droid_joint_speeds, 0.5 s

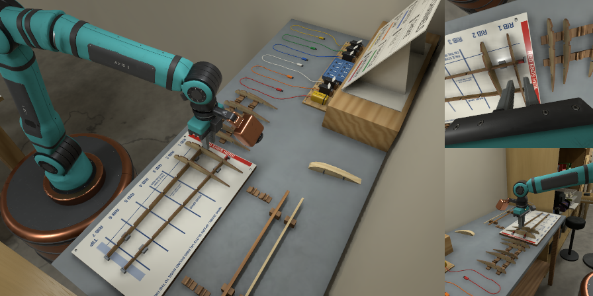R joints 1 7 97 0 75 18, 725 -13 85, 0 0 -100, 32 95 0, 20. Camera 953 -602 823, -19 60 -77, 97 26 -4

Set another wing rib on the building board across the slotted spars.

[-0.18, 0.08, 0.05, 0.00, -0.14, 0.18, 0.82]
